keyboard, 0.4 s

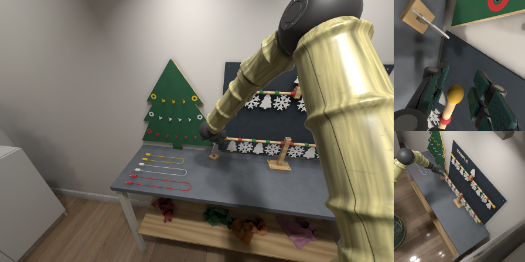R 149 483 748, 42 62 67, 10 -76 64, 40. Base. Head -6 30. Camera 655, 0 50 86, 100 0 0

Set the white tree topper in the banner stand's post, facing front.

> a9 r9 s10 k1 q2
